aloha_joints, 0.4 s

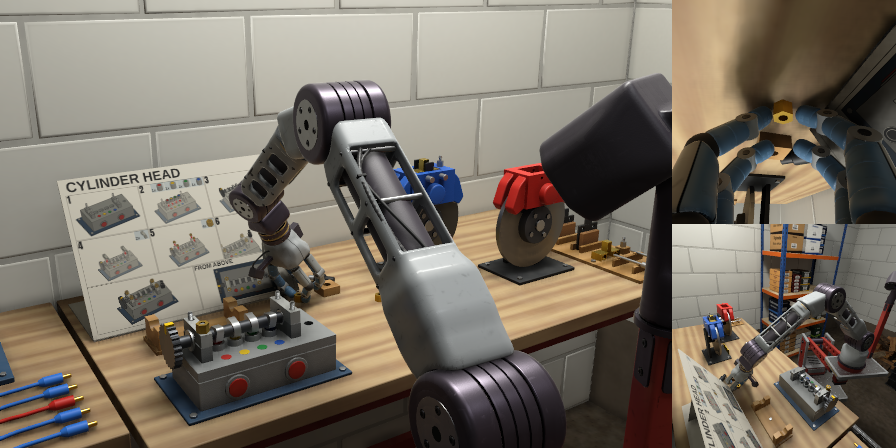R joints 70 46 79 -36 49 -1, 462 -704 24, -34 -33 -88, 69 -72 0, 20, tips 18 -18 146, 18 19 146, -18 17 146, -18 -18 146. Torso joints 277. Base. Camera 550 650 591, -11 -95 -30, -99 12 -1
[1.213, 0.795, 1.385, -0.624, 0.852, -0.013, 0.16, 0.018, -0.018, 0.146, 0.018, 0.019, 0.146, -0.018, 0.017, 0.146, -0.018, -0.018, 0.146, 0.277, 0.000, 0.000, 0.000]

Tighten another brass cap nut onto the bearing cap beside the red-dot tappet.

[1.213, 0.794, 1.385, -0.623, 0.853, -0.014, 0.00, 0.018, -0.005, 0.142, 0.018, 0.001, 0.140, -0.018, -0.001, 0.139, -0.018, -0.001, 0.140, 0.277, 0.000, 0.000, 0.000]
